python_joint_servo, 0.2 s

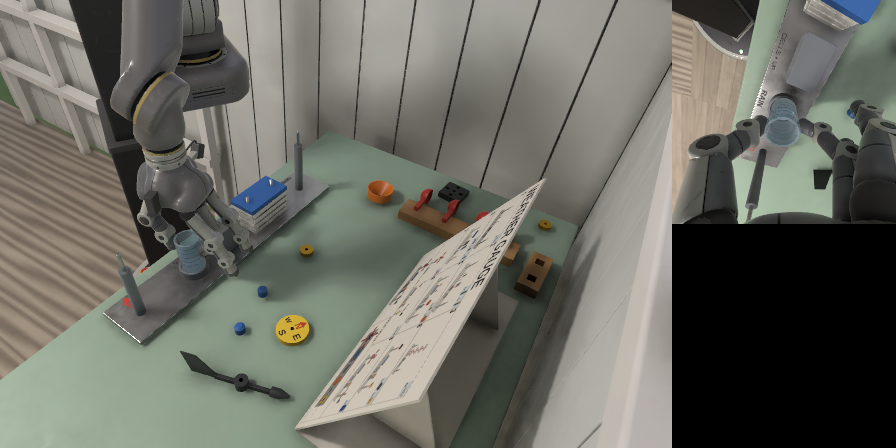R joints 90 26 -21 126 11 34 -93, -77 -409 80, 0 -2 -100, 74 -67 1, 36, tips 0 -32 175, 30 95 176, 0 27 176, -30 95 176. Torso joints 759. Base. Camera -125 -1028 665, 36 64 -68, 89 -45 4
arm.servo_j([1.570, 0.459, -0.368, 2.196, 0.188, 0.600, -1.617])
arm.gripper.move(0.036)
arm.move_thumb(0.000, -0.032, 0.175)
arm.move_index(0.030, 0.095, 0.176)
arm.move_middle(0.000, 0.027, 0.176)
arm.move_ring(-0.030, 0.095, 0.176)
torso.move(0.759)
base.move(0.000, 0.000, 0.000)

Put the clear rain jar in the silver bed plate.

arm.servo_j([1.546, 0.481, -0.381, 2.182, 0.168, 0.611, -1.591])
arm.gripper.move(0.021)
arm.move_thumb(0.000, -0.007, 0.166)
arm.move_middle(0.000, -0.009, 0.161)
